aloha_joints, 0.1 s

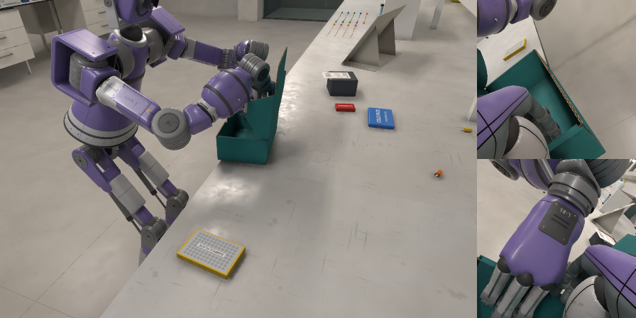R joints 92 13 -53 86 81 -77 -26, 508 95 995, 1 12 -99, 5 99 12, 41, tips 15 19 125, 21 75 126, 4 74 125, -12 75 122. L joints 78 46 -43 113 89 -84 -30, 440 114 958, 0 4 -100, -9 99 4, 17, tips 14 -31 124, 21 -63 125, 5 -63 124, -13 -61 121. Torso joints 413. Base. Camera 807 -912 1479, -31 78 -55, 94 35 -2
[1.366, 0.812, -0.746, 1.976, 1.553, -1.465, -0.526, 0.17, 0.014, -0.031, 0.124, 0.021, -0.063, 0.125, 0.005, -0.063, 0.124, -0.013, -0.061, 0.121, 1.613, 0.232, -0.920, 1.508, 1.408, -1.349, -0.461, 0.43, 0.015, 0.019, 0.125, 0.021, 0.075, 0.126, 0.004, 0.074, 0.125, -0.012, 0.075, 0.122, 0.413, 0.000, 0.000, 0.000]

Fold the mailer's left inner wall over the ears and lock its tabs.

[1.348, 0.820, -0.737, 1.988, 1.548, -1.442, -0.511, 0.20, 0.016, -0.032, 0.123, 0.021, -0.066, 0.125, 0.005, -0.066, 0.124, -0.013, -0.064, 0.121, 1.611, 0.222, -0.951, 1.487, 1.376, -1.356, -0.461, 0.45, 0.015, 0.019, 0.124, 0.021, 0.080, 0.127, 0.004, 0.074, 0.125, -0.013, 0.074, 0.121, 0.412, 0.000, 0.000, 0.000]
